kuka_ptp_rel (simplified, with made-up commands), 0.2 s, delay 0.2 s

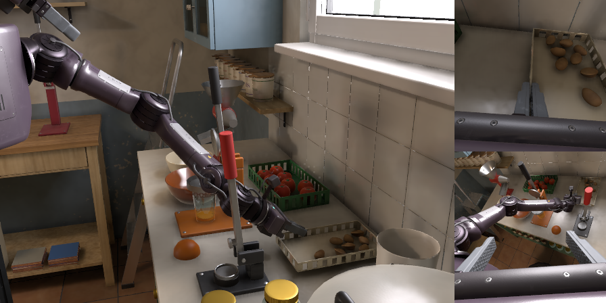R joints 116 40 -64 110 -64 39 -54, 372 46 600, 0 76 -65, 92 -26 -30, 110. L joints 47 40 -73 53 -1 -52 -76, 683 470 45, 57 61 -55, 73 -68 -1, 2. Torso joints 863. Camera 1068 -497 628, -50 80 -33, 85 52 -3

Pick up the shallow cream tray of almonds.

R: PTP_REL {A1 -0.01, A2 -0.02, A3 -0.03, A4 -0.05, A5 0.00, A6 0.00, A7 -0.04}
L: PTP_REL {A1 -0.03, A2 1.16, A3 0.73, A4 2.03, A5 -0.80, A6 -0.45, A7 0.04}
L: GRIP(0.4)
